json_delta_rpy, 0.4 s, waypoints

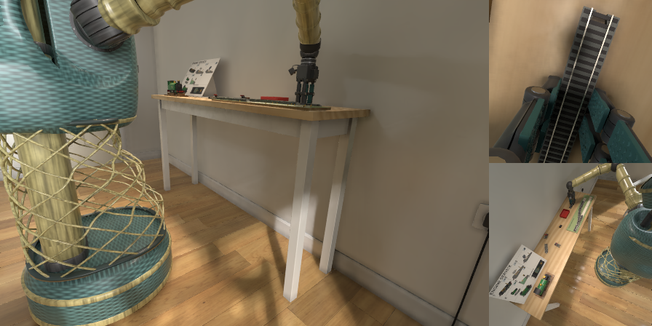R 791 -392 820, -1 0 -100, 100 2 -1, 31. Base. Camera -78 -1081 855, 59 75 -29, 79 -61 4

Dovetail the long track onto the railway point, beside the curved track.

{"arm": {"position": {"x": 0.4, "y": 0.6, "z": 2.1}, "rotation": {"roll": -0.4, "pitch": -0.1, "yaw": 0.0}, "grip": 0.00}, "base": {"forward": 0.1, "left": 0.0, "turn_left": 0.0}}
